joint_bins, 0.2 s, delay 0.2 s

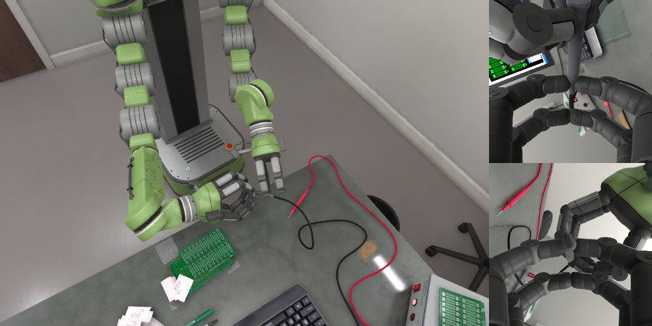R joints 20 58 20 27 124 -126 -54, 715 -176 177, 21 95 -22, -31 27 91, 5, tips 18 -11 130, 18 9 130, -18 6 129, -18 -6 129. L joints -28 49 2 85 151 82 144, 754 -136 180, 84 -35 -41, -25 41 -88, 2, tips 18 10 131, 18 -8 132, -18 -6 130, -18 6 130. Torso joints 456. Camera 991 -416 865, -44 33 -84, 58 82 3

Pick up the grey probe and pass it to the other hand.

128 128 128 128 128 128 128 1 128 128 128 128 128 128 128 128 128 128 128 128 128 128 128 128 128 128 128 16 128 130 128 128 126 128 128 126 128 128 130 128 128
